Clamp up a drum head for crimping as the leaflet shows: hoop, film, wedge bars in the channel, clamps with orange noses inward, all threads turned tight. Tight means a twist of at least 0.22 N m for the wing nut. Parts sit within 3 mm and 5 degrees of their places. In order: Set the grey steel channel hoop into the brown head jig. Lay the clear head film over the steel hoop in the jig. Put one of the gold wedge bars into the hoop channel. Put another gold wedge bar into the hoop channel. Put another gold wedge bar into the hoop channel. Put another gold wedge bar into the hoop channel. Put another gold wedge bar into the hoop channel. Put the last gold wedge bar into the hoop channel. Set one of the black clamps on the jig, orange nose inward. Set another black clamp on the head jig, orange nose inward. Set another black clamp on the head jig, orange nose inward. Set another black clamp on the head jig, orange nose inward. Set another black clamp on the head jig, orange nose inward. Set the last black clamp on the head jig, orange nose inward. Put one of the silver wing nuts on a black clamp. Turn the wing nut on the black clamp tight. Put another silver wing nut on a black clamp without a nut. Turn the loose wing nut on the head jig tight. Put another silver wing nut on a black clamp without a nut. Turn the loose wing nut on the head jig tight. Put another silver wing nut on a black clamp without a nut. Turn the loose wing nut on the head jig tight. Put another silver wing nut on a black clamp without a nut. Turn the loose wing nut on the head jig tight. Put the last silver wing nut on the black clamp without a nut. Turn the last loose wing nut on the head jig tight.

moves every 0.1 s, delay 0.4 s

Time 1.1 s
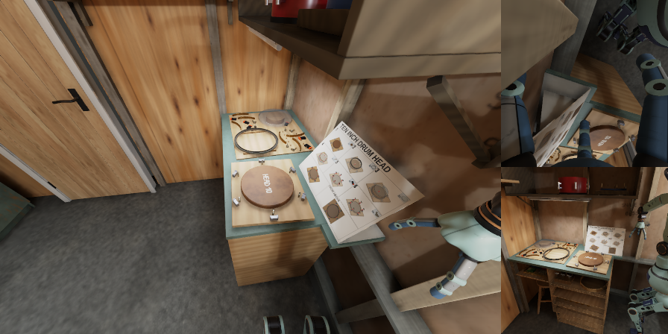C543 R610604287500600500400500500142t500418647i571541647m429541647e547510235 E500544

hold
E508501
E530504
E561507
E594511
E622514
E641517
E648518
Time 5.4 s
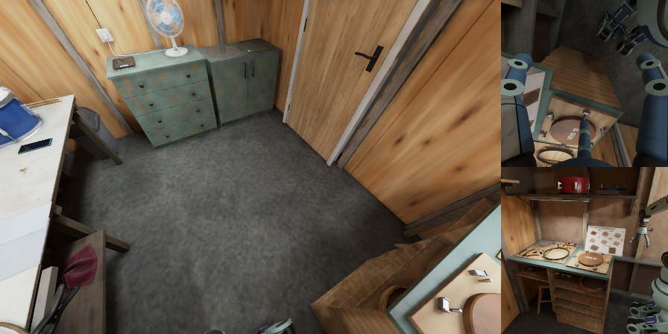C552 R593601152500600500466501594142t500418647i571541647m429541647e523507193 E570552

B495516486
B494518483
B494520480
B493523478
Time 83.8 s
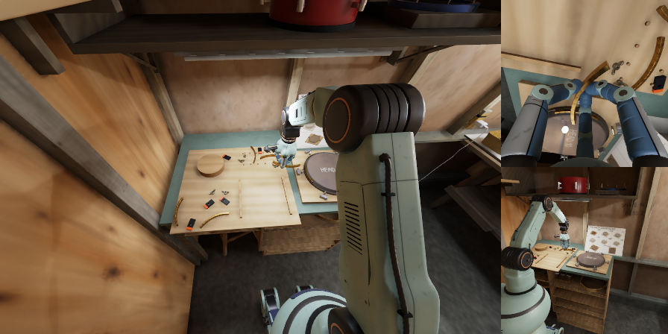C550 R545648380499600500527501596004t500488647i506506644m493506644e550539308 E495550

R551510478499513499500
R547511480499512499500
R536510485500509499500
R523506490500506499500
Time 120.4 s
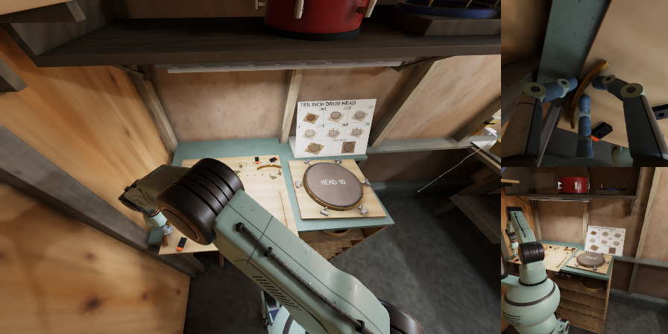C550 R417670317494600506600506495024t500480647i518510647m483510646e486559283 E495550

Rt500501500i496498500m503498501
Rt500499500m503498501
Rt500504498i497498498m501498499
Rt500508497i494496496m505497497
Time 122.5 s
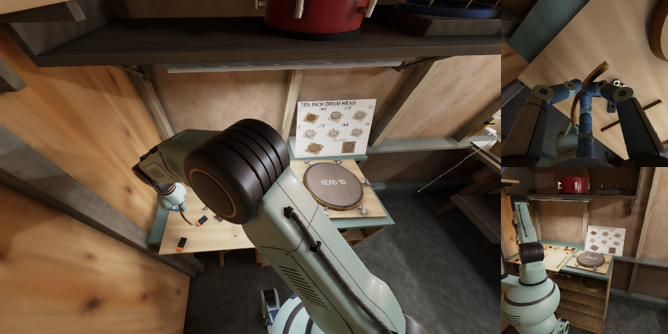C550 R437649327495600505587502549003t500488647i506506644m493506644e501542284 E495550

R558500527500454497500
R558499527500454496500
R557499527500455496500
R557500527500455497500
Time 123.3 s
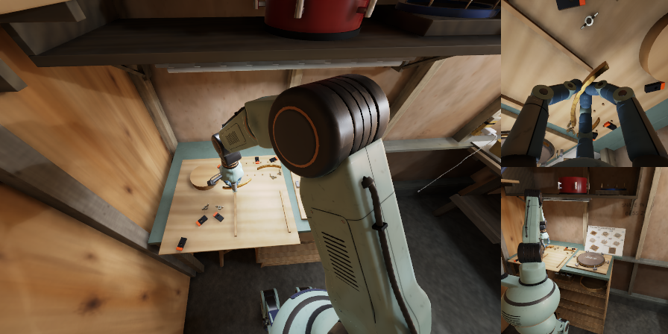C550 R492648353500600503460497592003t500488647i506506644m493506644e529531294 E495550

R557500527498455497500
R558500527498454497500
R557499528498454497500
R556499528498454497500
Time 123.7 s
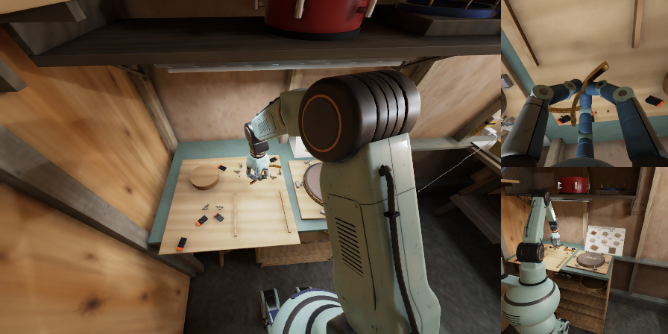C550 R514648363503600502416501554003t500488647i506506644m493506644e537532297 E495550

R557500528498453497500
R556500527498454498500
R552500525497457498500
R540500520498466498500
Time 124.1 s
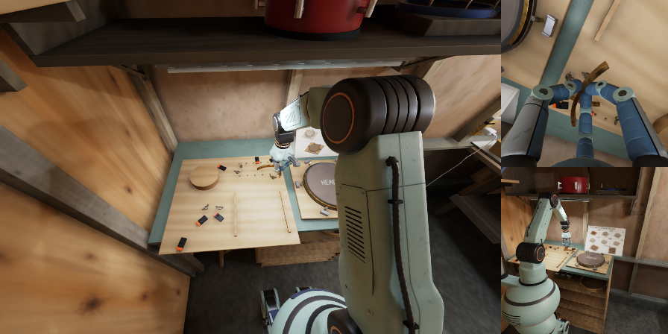C550 R543648377505600501402506479003t500488647i506506644m493506644e549536305 E495550

R527500513499477498500
R514499506500488499500
R504500502
hold
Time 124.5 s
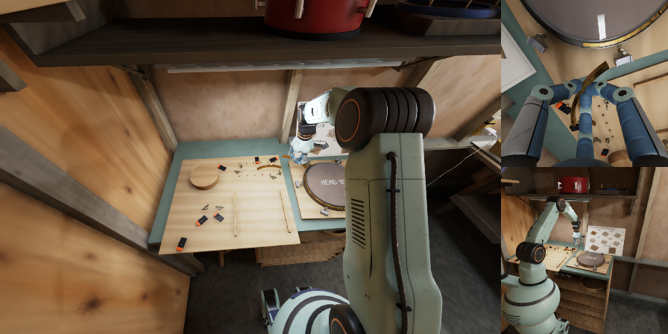C550 R564648387507600501429506429003t500488647i506506644m493506644e557541310 E495550

R499500500500500499500
hold
hold
hold
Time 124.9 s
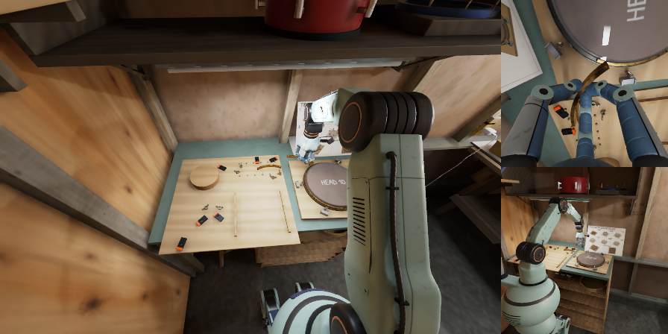C550 R569648389508600502441506419003t500488647i506506644m493506644e560544312 E495550

B500497500
B500493500
B500487500
B499482500
B499478500
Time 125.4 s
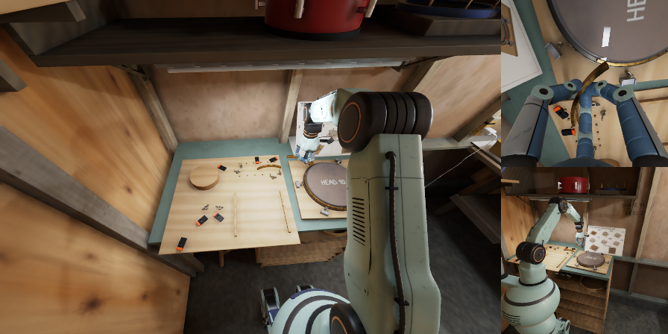C550 R569648389509600502442506419003t500488647i506506644m493506644e560544312 E495550

B500474500
B500470500
B500468500
B499466500
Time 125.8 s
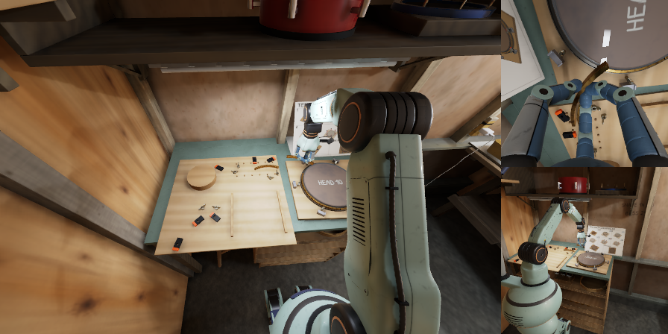C550 R569648389509600502441507419003t500488647i506506644m493506644e560544312 E495550

B499464500
B500464500
B500464500
B500465500
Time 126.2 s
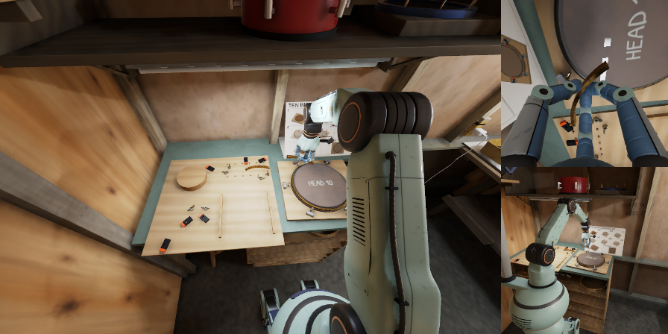C550 R569648389509600502441507419003t500488647i506506644m493506644e560544312 E495550

B499467500
B499470500
B500473500
B500477500
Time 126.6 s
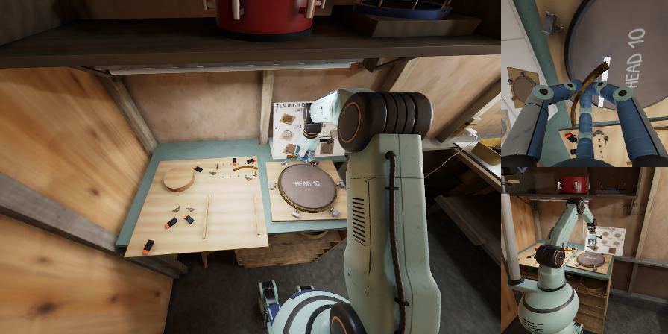C550 R569648389509600502441506419003t500488647i506506644m493506644e562544312 E495550

B500481500
B500486500
B500491500
B500496500
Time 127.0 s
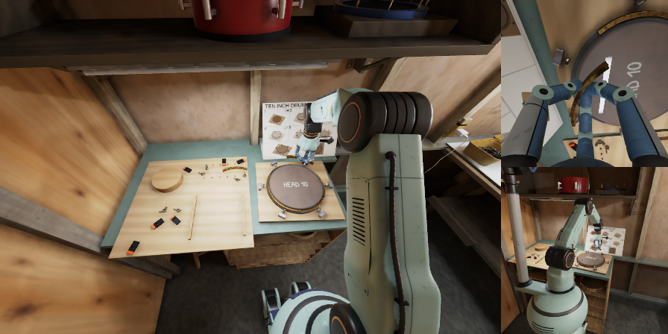C550 R569648389509600502441506419003t500488647i506506644m493506644e559544312 E495550

hold
R499499500
hold
hold
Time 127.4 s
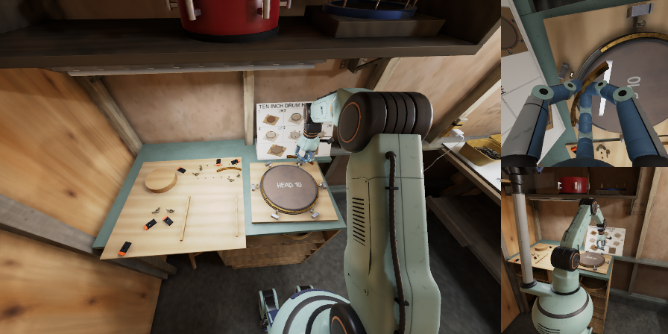C550 R569648389509600502441506419003t500488647i506506644m493506644e559544312 E495550

R501507500
R501514500
R501517500
R501515500
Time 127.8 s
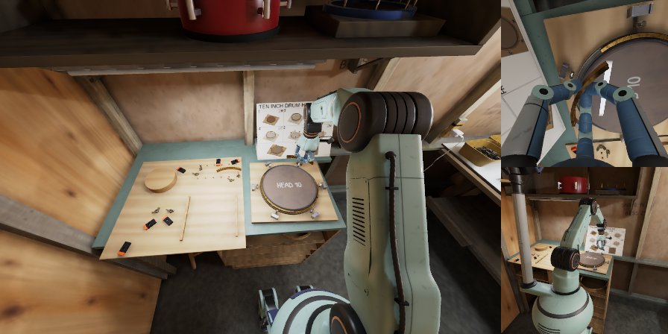C550 R569648389509600502441507419003t500488647i506506644m493506644e560544312 E495550

R501508500
hold
R500500500
hold
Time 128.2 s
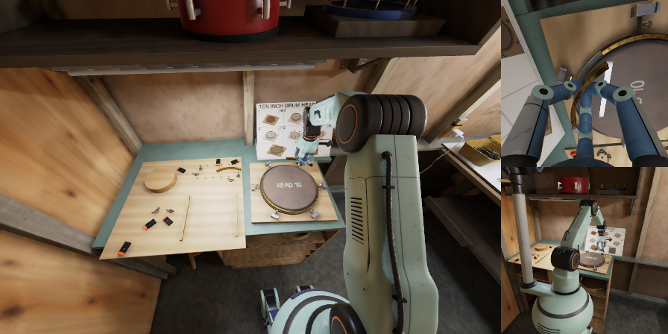C550 R569654389509600501442506419003t500488647i506506644m493506644e560547314 E495550

R500501500
R497504501499500494500
R495508503498500488500
R494510503498500488500
R496510500498500492500
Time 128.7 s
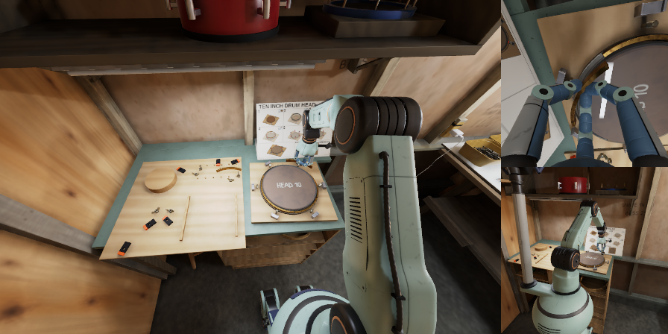C550 R569655389509600502441506419003t500488647i506506644m493506644e560547314 E495550

R498510499
R499509499500500499500
R500506500
R500502500
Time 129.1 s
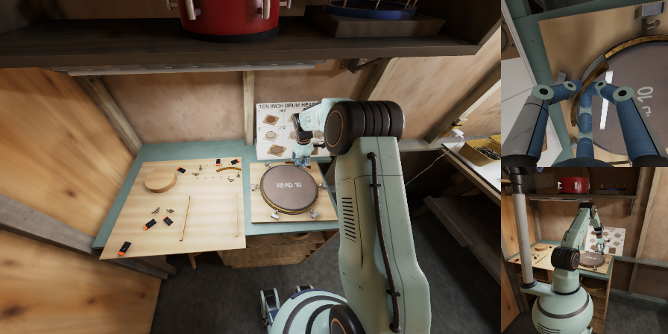C550 R568658390521598499443512419003t500488647i506506644m493506644e556551317 E495550

hold
hold
R500500500i494494496
Rt500505497i498496498m502497498
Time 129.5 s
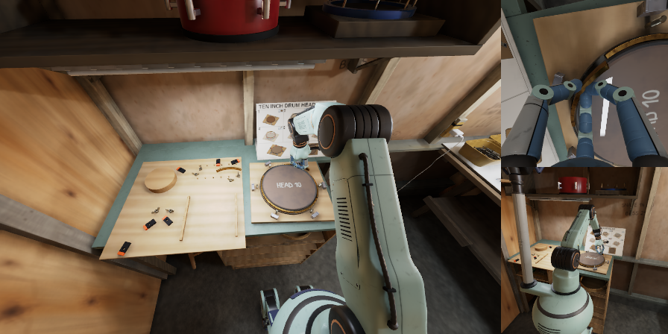C550 R568662390525597498443513419003t500488647i506506644m493506644e554553318 E495550

Rt500498499i505500501m495500501
Rt500494500i510503502m491503502
Rt500494500i511504502m490503502
Rt500495500i509504502m491504503
Rt500498500i504502501m492504503
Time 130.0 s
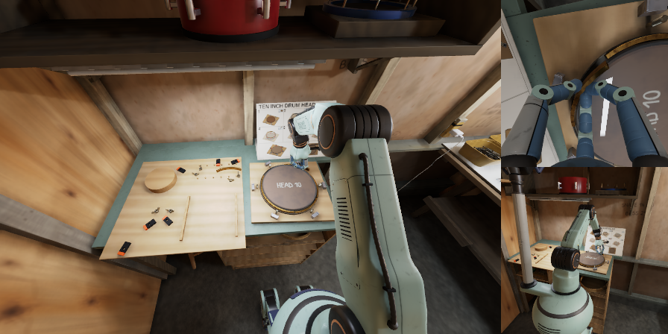C550 R568662390525597499443513419004t500488647i506506644m493506644e554553318 E495550

Ri501500500m492504503
Rm492504503
Rm492504503
R499501500m492504503
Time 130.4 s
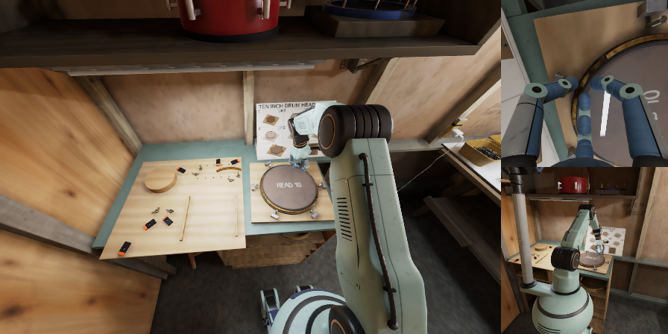C550 R568662390525597499443513419020t500481646i516510646m487508645e554553318 E495550

R500498500m492504503
R500494500m492504503
R500487500m494503503
R500483500m501500500
R500488500m505498498
Rm506497498
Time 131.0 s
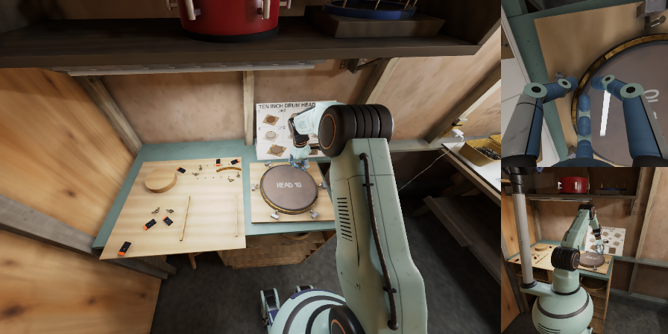C550 R568661390525597499443513419023t500481646i517509646m483510646e554553318 E495550

hold
hold
R490499500499498501500t500499500i501501500m499500500
R477498501499495502500m499500500
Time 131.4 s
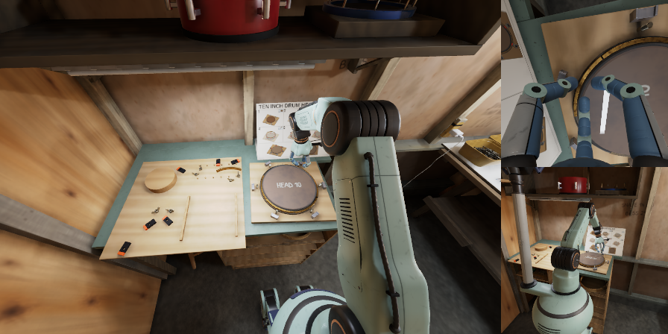C550 R568655390525597499443514419025t500481646i517509646m479512648e555550316 E495550

R462497501499492504500
R452496501499490505500
R445496501499488506500
R443498502499487506500
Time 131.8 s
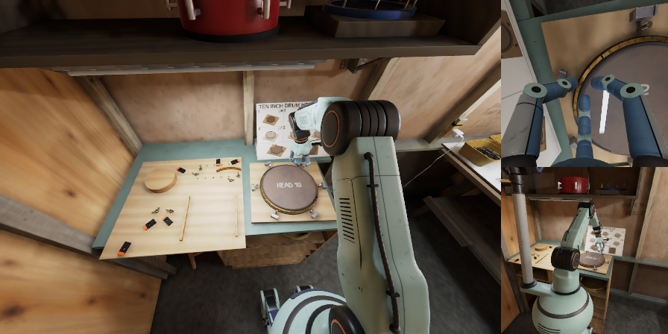C550 R565655390524597498445512418023t500480646i517510646m483510647e552550316 E495550

R443499502499486506500
R443500501500486506500
R442500501501486505500
R442500502501485505500
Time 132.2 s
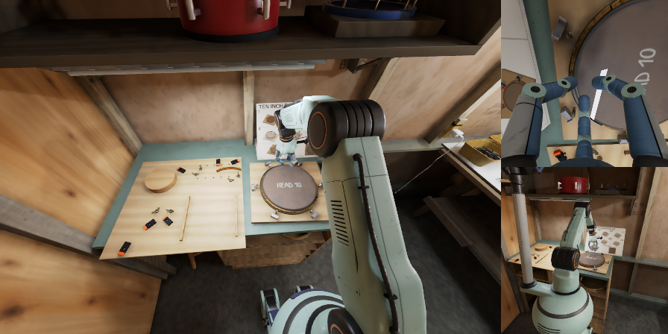C550 R543653390517599500458507409025t500480647i518510646m482510647e544550315 E495550

R442501502501485504500
R442502502501484504500
R443505502501484504500
R444508501502485503500
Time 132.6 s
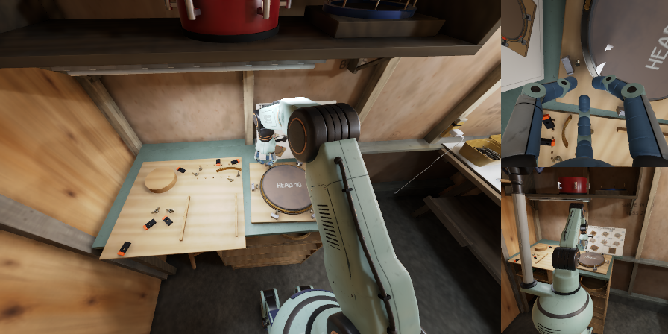C550 R520653391510599503476505403025t500480647i518510646m482510647e536552315 E495550

R445512501502485502500
R450514501502486502500
R462513501502489502500
R475509501501493501500
